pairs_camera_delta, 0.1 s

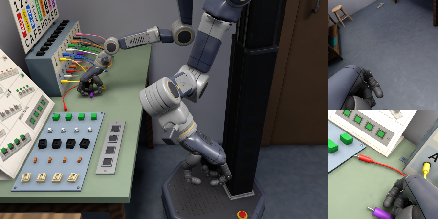R -317 -59 1386, 6 92 38, -99 10 -8, 10, tips 17 29 106, 17 65 108, 6 44 74, -10 40 66, -22 39 59. L 94 177 734, -5 92 39, -100 -6 3, 10, tips 18 -29 106, 18 -65 107, 6 -43 74, -10 -40 66, -22 -39 59. Base. Camera 1531, -4 -81 -58

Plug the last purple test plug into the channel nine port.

R: position x=+1 y=+6 z=+6 grip=+1 thumb thumb_x=+0 thumb_y=+0 thumb_z=+0 index index_x=+0 index_y=+0 index_z=+0 middle middle_x=+0 middle_y=+0 middle_z=+0 ring ring_x=+0 ring_y=+0 ring_z=+0 little little_x=+0 little_y=+0 little_z=+0 | L: position x=+0 y=+0 z=+0 grip=+1 thumb thumb_x=+0 thumb_y=+0 thumb_z=+0 index index_x=+0 index_y=+0 index_z=+0 middle middle_x=+0 middle_y=+0 middle_z=+0 ring ring_x=+0 ring_y=+0 ring_z=+0 little little_x=+0 little_y=+0 little_z=-1 | base forward=+0 left=+0 turn_left=+0.0
